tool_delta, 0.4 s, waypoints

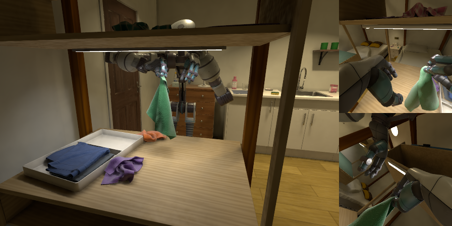R -35 86 1093, 24 57 -79, 56 -75 -37, 0, tips 20 45 152, 30 64 155, 6 63 155. L 93 107 1145, -44 88 -17, -36 0 93, 57, tips 21 -19 153, 30 -96 154, 6 -97 155. Base. Camera 1383, 0 27 96, 100 0 0

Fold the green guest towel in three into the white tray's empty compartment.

R500500500500499501500t505531487i498475489m500490493 L488501503499506501499t500501500i500499500m500500500 B501500500
